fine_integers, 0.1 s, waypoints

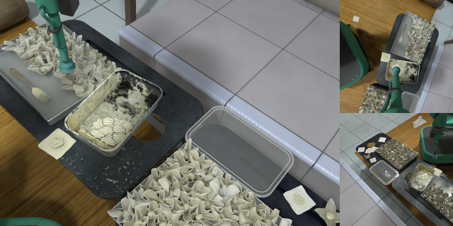R 250 470 492, -4 12 -99, 26 96 11, 40. Camera 402 -22 985, 8 60 -80, 100 -6 6
25031,46967,49201,-4026,-30575,-1828,4000

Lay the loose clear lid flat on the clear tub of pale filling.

29262,46857,48331,-3759,-31388,-3675,4000
